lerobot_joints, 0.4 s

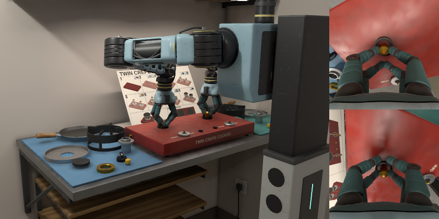R joints 56 44 -66 107 -114 95 40, 445 -164 87, 0 0 -100, -95 -30 -1, 8, tips 19 -13 130, 19 12 129, -19 15 131, -19 -17 131. L joints 86 38 -103 109 -98 77 -39, 424 110 85, 0 0 -100, -35 -94 0, 14, tips 18 14 130, 19 -15 130, -19 -5 128, -19 6 128. Torso joints 714. Base. Camera -664 938 464, 77 -59 -23, -60 -80 1
{"right_j1.pos": 55.8, "right_j2.pos": 43.7, "right_j3.pos": -66.4, "right_j4.pos": 107.3, "right_j5.pos": -113.7, "right_j6.pos": 95.2, "right_j7.pos": 39.7, "right_grip.pos": 7, "right_thumb_x.pos": 18.6, "right_thumb_y.pos": -13.0, "right_thumb_z.pos": 129.9, "right_index_x.pos": 18.6, "right_index_y.pos": 11.6, "right_index_z.pos": 129.2, "right_middle_x.pos": -18.6, "right_middle_y.pos": 14.9, "right_middle_z.pos": 131.1, "right_ring_x.pos": -18.6, "right_ring_y.pos": -17.0, "right_ring_z.pos": 131.0, "left_j1.pos": 86.3, "left_j2.pos": 37.8, "left_j3.pos": -102.8, "left_j4.pos": 108.6, "left_j5.pos": -97.9, "left_j6.pos": 76.7, "left_j7.pos": -38.7, "left_grip.pos": 12, "left_thumb_x.pos": 18.4, "left_thumb_y.pos": 14.3, "left_thumb_z.pos": 130.3, "left_index_x.pos": 18.6, "left_index_y.pos": -15.4, "left_index_z.pos": 130.5, "left_middle_x.pos": -18.6, "left_middle_y.pos": -4.9, "left_middle_z.pos": 127.5, "left_ring_x.pos": -18.6, "left_ring_y.pos": 5.7, "left_ring_z.pos": 127.5, "t1.pos": 713.7, "forward.pos": 0.0, "left.pos": 0.0, "turn_left.pos": 0.0}

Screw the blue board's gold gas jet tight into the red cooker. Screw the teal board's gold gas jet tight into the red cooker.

{"right_j1.pos": 47.6, "right_j2.pos": 42.4, "right_j3.pos": -59.3, "right_j4.pos": 111.0, "right_j5.pos": -118.5, "right_j6.pos": 99.3, "right_j7.pos": 101.9, "right_grip.pos": 0, "right_thumb_x.pos": 18.6, "right_thumb_y.pos": -2.2, "right_thumb_z.pos": 125.3, "right_index_x.pos": 18.6, "right_index_y.pos": -3.6, "right_index_z.pos": 122.1, "right_middle_x.pos": -18.6, "right_middle_y.pos": -8.3, "right_middle_z.pos": 119.9, "right_ring_x.pos": -18.6, "right_ring_y.pos": 5.5, "right_ring_z.pos": 120.7, "left_j1.pos": 87.7, "left_j2.pos": 38.0, "left_j3.pos": -104.8, "left_j4.pos": 105.3, "left_j5.pos": -96.5, "left_j6.pos": 74.9, "left_j7.pos": -105.0, "left_grip.pos": 0, "left_thumb_x.pos": 18.3, "left_thumb_y.pos": -3.4, "left_thumb_z.pos": 122.1, "left_index_x.pos": 18.6, "left_index_y.pos": 10.4, "left_index_z.pos": 117.5, "left_middle_x.pos": -18.6, "left_middle_y.pos": 12.0, "left_middle_z.pos": 117.6, "left_ring_x.pos": -18.6, "left_ring_y.pos": -10.9, "left_ring_z.pos": 118.4, "t1.pos": 718.6, "forward.pos": 0.0, "left.pos": 0.1, "turn_left.pos": 0.0}
